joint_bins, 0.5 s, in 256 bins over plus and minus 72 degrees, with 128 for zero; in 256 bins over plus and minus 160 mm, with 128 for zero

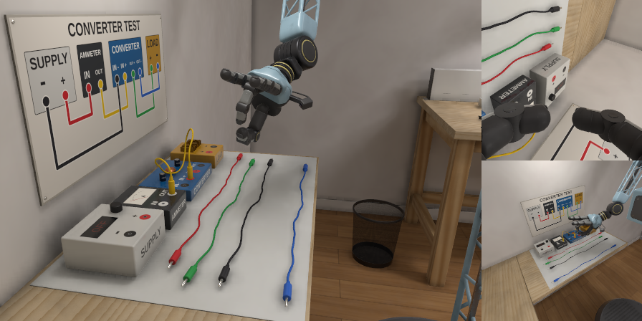R joints 44 78 30 125 -87 -32 -37, 539 156 182, 28 85 -45, -9 49 86, 20, tips 0 -23 158, 30 125 157, 0 20 160, -30 122 159. Torso joints 842. Camera 333 932 408, 24 -91 -35, -97 -26 0

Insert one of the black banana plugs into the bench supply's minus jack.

114 130 135 130 152 144 163 34 128 128 128 128 128 128 128 128 128 128 128 128 128
